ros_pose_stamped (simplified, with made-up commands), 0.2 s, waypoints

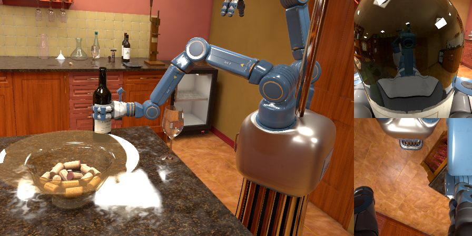R 307 44 544, 0 0 -100, 0 100 0, 115, tips 0 -72 116, 15 70 117, -15 70 117. L 631 505 132, 67 74 0, 74 -67 0, 50, tips 0 38 115, 15 -35 117, -15 -35 117. Camera -326 1395 576, 51 -79 -33, -82 -57 9
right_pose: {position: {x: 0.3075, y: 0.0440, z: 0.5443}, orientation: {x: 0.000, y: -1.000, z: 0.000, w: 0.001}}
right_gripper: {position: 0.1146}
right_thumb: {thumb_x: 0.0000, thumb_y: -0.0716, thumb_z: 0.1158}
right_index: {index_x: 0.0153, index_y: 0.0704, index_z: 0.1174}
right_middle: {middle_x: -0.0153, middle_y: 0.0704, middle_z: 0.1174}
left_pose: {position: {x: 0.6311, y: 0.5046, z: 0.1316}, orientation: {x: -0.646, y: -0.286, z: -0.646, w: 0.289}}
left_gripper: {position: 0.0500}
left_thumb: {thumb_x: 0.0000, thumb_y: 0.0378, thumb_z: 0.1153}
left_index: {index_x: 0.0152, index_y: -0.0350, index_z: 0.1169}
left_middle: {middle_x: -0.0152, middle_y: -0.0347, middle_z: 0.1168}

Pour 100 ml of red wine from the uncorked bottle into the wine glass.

right_pose: {position: {x: 0.3071, y: 0.0438, z: 0.5444}, orientation: {x: 0.000, y: -1.000, z: 0.000, w: 0.000}}
left_pose: {position: {x: 0.6307, y: 0.5042, z: 0.1315}, orientation: {x: -0.646, y: -0.286, z: -0.646, w: 0.289}}
left_gripper: {position: 0.0324}
left_thumb: {thumb_x: 0.0000, thumb_y: 0.0149, thumb_z: 0.1059}
left_index: {index_x: 0.0152, index_y: -0.0141, index_z: 0.1094}
left_middle: {middle_x: -0.0152, middle_y: -0.0138, middle_z: 0.1094}
